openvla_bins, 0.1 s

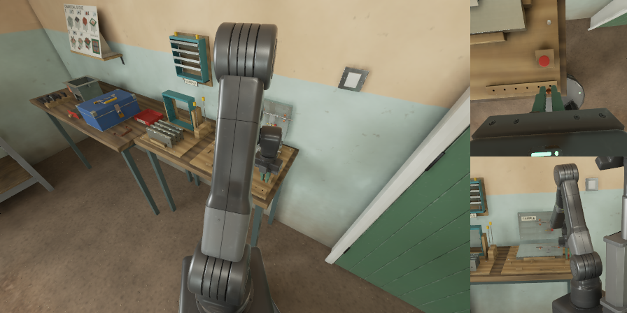R 129 95 823, 0 73 68, 85 35 -39, 10. Base. Camera 698, 0 -74 -68

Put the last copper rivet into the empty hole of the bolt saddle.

133 113 136 128 128 128 0 128 128 128
